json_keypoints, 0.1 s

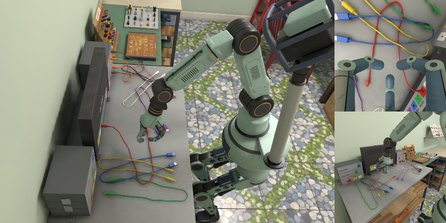R 453 153 112, 22 18 -96, 97 -16 20, 28, tips 0 -22 133, 19 11 133, -19 11 133. Base. Camera 481 932 1123, -9 -68 -73, -100 4 9
{"arm": {"points": [426.3, 131.6, 226.6, 429.8, 156.9, 106.9, 476.2, 149.3, 116.2], "thumb": [0.0, -22.0, 132.8], "index": [19.0, 11.0, 132.7], "middle": [-19.4, 10.6, 133.0]}, "base": [0.0, 0.0, 0.000]}

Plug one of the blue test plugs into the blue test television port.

{"arm": {"points": [420.7, 148.2, 225.0, 410.2, 167.7, 104.6, 458.0, 166.6, 109.9], "thumb": [0.0, -22.1, 132.8], "index": [19.0, 11.1, 132.6], "middle": [-19.5, 10.6, 132.9]}, "base": [0.1, 0.0, 0.000]}
